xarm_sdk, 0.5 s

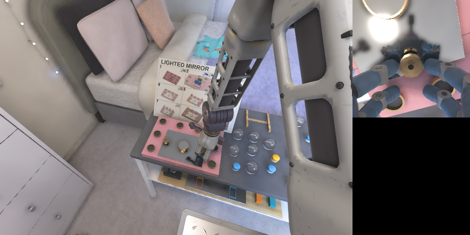R 602 183 54, 0 0 -100, 96 -29 0, 30, tips 18 -23 146, 18 24 146, -18 22 146, -18 -22 146. Base. Camera 247 211 672, 62 18 -76, 28 -96 0
arm.set_servo_cartesian([602.1, 182.6, 54.5, 179.8, -0.2, 73.0])
arm.set_gripper_position(204)
arm.move_thumb(18.4, -22.6, 146.4)
arm.move_index(18.4, 23.6, 146.3)
arm.move_middle(-18.4, 22.3, 146.1)
arm.move_ring(-18.4, -22.3, 146.2)
base.move(0.0, 0.0, 0.0)

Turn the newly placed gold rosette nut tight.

arm.set_servo_cartesian([621.3, 188.2, 54.6, 180.0, 0.3, 140.3])
arm.set_gripper_position(200)
arm.move_thumb(18.4, -22.6, 146.3)
arm.move_index(18.4, 22.8, 146.4)
arm.move_middle(-18.4, 22.6, 145.9)
arm.move_ring(-18.4, -22.8, 145.9)
base.move(0.0, -0.1, 0.0)
